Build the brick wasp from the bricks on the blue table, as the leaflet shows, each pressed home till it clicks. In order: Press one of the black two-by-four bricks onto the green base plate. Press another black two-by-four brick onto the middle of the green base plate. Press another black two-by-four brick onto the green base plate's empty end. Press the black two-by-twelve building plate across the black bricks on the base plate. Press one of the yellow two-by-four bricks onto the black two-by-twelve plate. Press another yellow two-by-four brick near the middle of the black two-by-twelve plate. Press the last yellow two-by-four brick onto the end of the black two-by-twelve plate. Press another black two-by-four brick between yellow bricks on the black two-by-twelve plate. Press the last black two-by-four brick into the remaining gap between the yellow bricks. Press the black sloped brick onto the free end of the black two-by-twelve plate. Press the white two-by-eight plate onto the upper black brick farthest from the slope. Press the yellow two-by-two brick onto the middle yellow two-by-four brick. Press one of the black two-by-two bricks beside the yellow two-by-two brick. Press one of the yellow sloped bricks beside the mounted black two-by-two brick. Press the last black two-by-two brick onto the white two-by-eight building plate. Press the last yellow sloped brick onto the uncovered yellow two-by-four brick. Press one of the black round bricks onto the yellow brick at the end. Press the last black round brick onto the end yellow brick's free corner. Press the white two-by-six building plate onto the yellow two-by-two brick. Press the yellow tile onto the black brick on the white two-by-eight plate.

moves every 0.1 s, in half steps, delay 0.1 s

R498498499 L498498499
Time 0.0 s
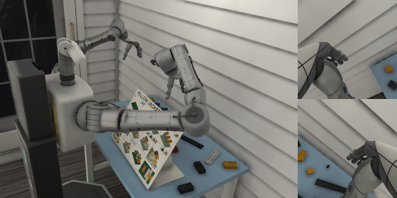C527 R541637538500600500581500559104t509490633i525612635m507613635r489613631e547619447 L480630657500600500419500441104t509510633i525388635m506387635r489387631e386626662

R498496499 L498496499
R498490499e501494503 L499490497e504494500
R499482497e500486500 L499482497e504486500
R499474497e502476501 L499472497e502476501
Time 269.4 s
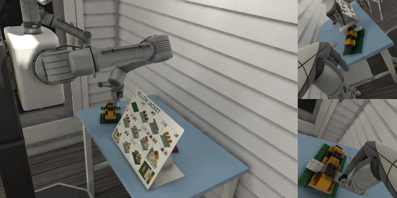C527 R461676575500600500497500600003t516537634i517563636m507549568r489547560e512571503 L412665656500600500434500575026t514479634i517420635m506453580r489456571e330569648

Rt502520493
R499498497t502520493
Rt502520493
Rt502520493
Rt502520493
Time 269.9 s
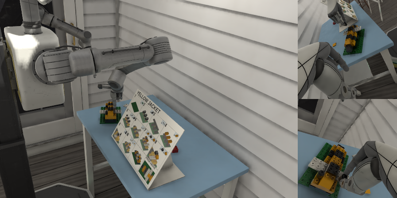C527 R460677574499600500496500600003t516537634i517563636m507549568r489547560e512572503 L412665656500600500434500575026t514479634i517420635m506453580r489456571e330569648

Rt502520493
Rt502520493
Rt502520493
R501500498t502520493
Rt502520493
Rt502520493
Rt502520493
R500502496t502520493
R500508496t502520493
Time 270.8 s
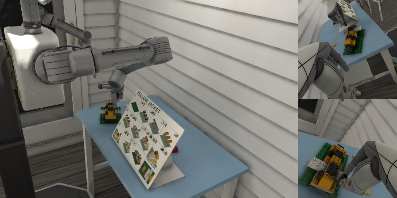C527 R461677575499600500496500600003t516537634i517563636m507549568r489547560e512573503 L412665656500600500434500575026t514479634i517420635m506453580r489456571e330569648

R502522496t502520493
R502542496t502520493
R500544496t502520493
R499526497t502520493
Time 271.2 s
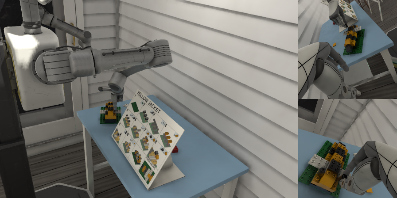C527 R461682574499600500496500600003t516537634i517563636m507549568r489547560e513577503 L412665656500600500434500575026t514479634i517420635m506453580r489456571e330569648

R496508498t502520493
R496500500t502520493
R493500501t502520493
R492498503t502520493
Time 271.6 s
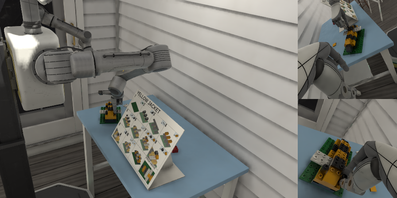C527 R461686574499600500496500600003t516537634i517563636m507549568r489547560e512581503 L412665656500600500434500575026t514479634i517420635m506453580r489456571e330569648

Rt502520493
R498500499t502520493
Rt502520493
Rt502520493
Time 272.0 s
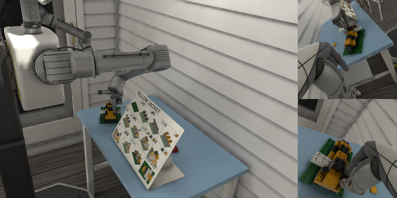C527 R460686575499600500496500600003t516537634i517563635m507549568r489547560e512581504 L412665656500600500434500575026t514479634i517420635m506453580r489456571e330569648

R499500497t502514496i503486495
R499502497t501509497i501491497
R499504497
R499508497i501491497
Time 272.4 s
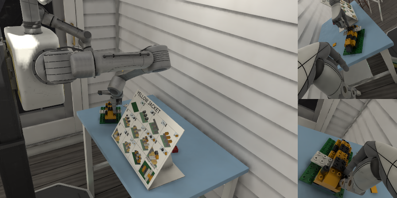C527 R460686575499600500496500600003t516537634i517563636m507549568r489547560e512581504 L412665656500600500434500575026t514479634i517420635m506453580r489456571e330569648

R499508497t502512497i502489497
Rt502514496i502488496
R500506496t502516495i502486495
R500500496t503518494i503484494
R499498493t502520493i503482493
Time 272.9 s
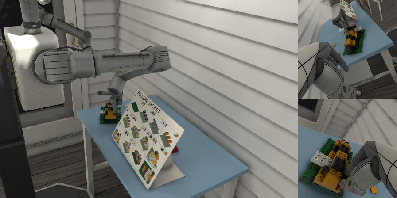C527 R460686575499600500496500600003t516536634i517563635m507548568r489547560e512582504 L412665656500600500434500575026t514479634i517420635m506453580r489456571e330569648

R500498489t503521493i504481493
R498498488t502520493i503481492
R499498491t503520493
hold
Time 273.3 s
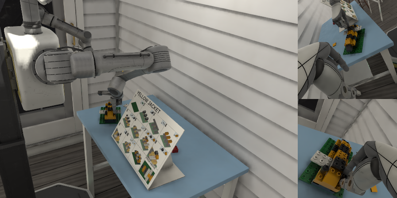C527 R460686574499600500496500600002t516537634i518563636m507549568r489547560e513582503 L412665656500600500434500575026t514479634i517420635m506453580r489456571e330569648

hold
hold
Rt501510497i501490497
Rt500501500i500500501
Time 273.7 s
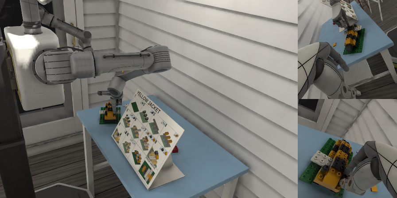C527 R460686574499600500496500600002t516537634i517563635m507548568r489547560e513582503 L412665656500600500434500575026t514479634i517420635m506453580r489456571e330569648

Rt500499500i500501500
R499498497
Rt500499500i500500499
Ri500501500
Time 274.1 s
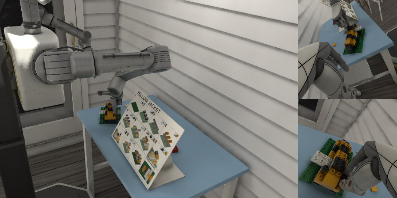C527 R460686574499600500496500600005t516535634i517565636m507548568r489547560e513582503 L412665656500600500434500575026t514479634i517420635m506453580r489456571e330569648

Rt499496500i499504500
Rt499496499
Rm500500502r500499502
Rt500499500r500498505
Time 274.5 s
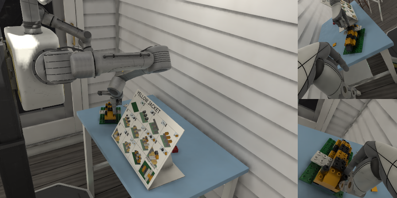C527 R460686574499600500496500600011t516532634i516569636m507548568r489547560e513582503 L412665656500600500434500575026t514479634i517420635m506453580r489456571e330569648

Rm500499507r500499506
Rm500499504r500499506
R499488497m500499508r500499505
R499472497r500498504e496468509
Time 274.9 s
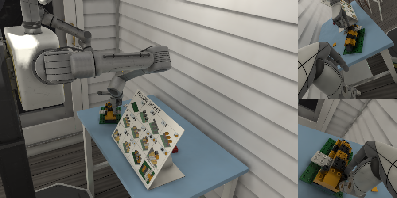C527 R460686574499600500496500600011t515531634i516570636m507547573r489545568e513582503 L412665656500600500434500575026t514479634i517420635m506453580r489456571e330569648

R499468497m500500505r500499503e496464509
R501480498e498478506 Le506500502
Rm500500502e498496504
hold
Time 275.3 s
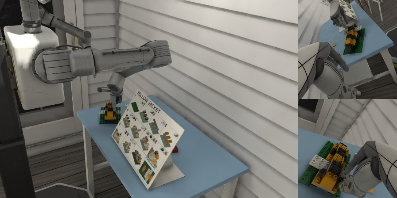C527 R460682574499600500496500600011t515531634i516570636m507547579r489544571e512576503 L412665656500600500434500575026t514479634i517420635m506453580r489456571e330568648

R499496497
Rt501503500i501495500
Rt501504500i501493500
Rt501504500i501493499
